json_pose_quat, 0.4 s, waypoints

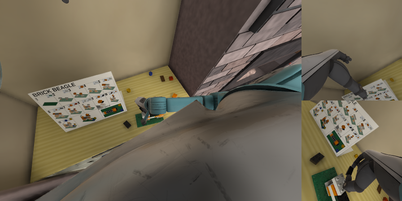R 333 -116 848, 0 0 -100, 98 19 0, 16, tips 18 24 108, 18 65 108, 6 44 63. L 542 -31 1323, 0 0 -100, -100 0 0, 96, tips 15 12 123, 21 -106 124, 4 -106 125. Base. Camera 100 -34 1417, 40 -25 -88, -53 -85 0
{"right": {"position": [0.333, -0.116, 0.848], "rotation": [0.002, -0.638, -0.770, -0.001], "gripper": 0.016, "thumb": [0.018, 0.024, 0.108], "index": [0.018, 0.065, 0.108], "middle": [0.006, 0.044, 0.063]}, "left": {"position": [0.542, -0.031, 1.323], "rotation": [0.001, 0.707, -0.707, 0.000], "gripper": 0.096, "thumb": [0.015, 0.012, 0.123], "index": [0.021, -0.106, 0.124], "middle": [0.004, -0.106, 0.125]}, "base": [0.000, 0.000, 0.000]}

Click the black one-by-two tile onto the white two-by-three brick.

{"right": {"position": [0.313, -0.111, 0.851], "rotation": [-0.002, -0.783, -0.622, 0.000], "gripper": 0.001, "thumb": [0.015, 0.031, 0.104], "index": [0.019, 0.053, 0.102], "middle": [0.006, 0.045, 0.062]}}
